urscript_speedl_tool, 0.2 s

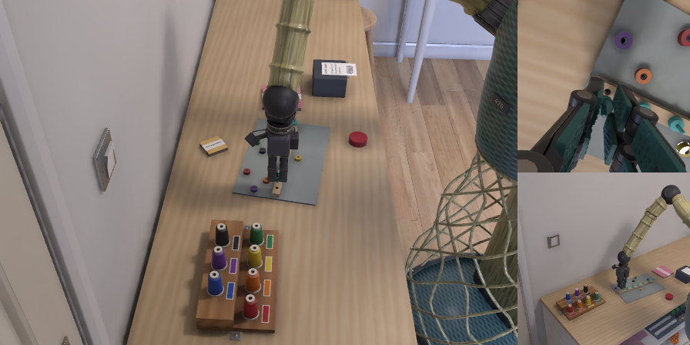R 52 1001 1122, -1 100 0, 6 0 100, 13. Base. Camera 1080, 0 67 75, 100 0 0

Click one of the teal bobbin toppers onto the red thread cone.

speedl(in_tool([0.021, -0.155, -0.122, 0.00, 0.00, 0.00]), a=5)
rq_move(254)
set_base([0.000, 0.000, 0.00])
